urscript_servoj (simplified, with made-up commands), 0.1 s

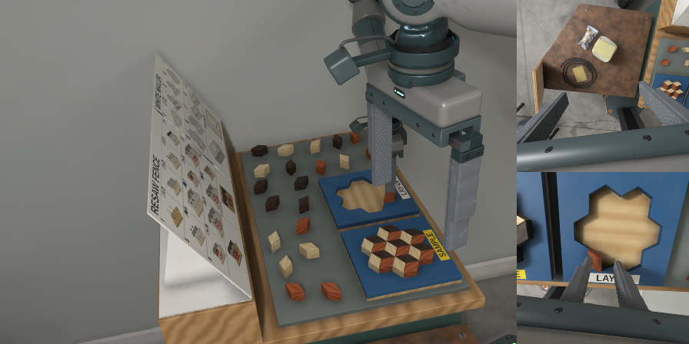R joints 68 80 -118 139 -133 63 -90, 285 -391 78, 0 0 -100, -35 -94 0, 39. L joints 121 31 -102 82 -65 98 -130, 647 198 549, 0 0 -100, 0 -100 0, 128. Torso joints 925. Base. Camera 965 610 955, -26 -79 -56, -91 39 -13
right: servoj([1.1934, 1.4000, -2.0510, 2.4213, -2.3172, 1.1024, -1.5648])
right: rq_move(177)
left: servoj([2.1038, 0.5396, -1.7788, 1.4234, -1.1338, 1.7110, -2.2740])
left: rq_move(0)
set_torso([0.925])
set_base([0.000, 0.000, 0.0000])

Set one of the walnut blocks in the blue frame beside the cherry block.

right: servoj([1.2023, 1.5634, -2.0217, 2.3376, -2.2101, 1.0151, -1.6171])
set_base([0.000, 0.000, 0.0006])
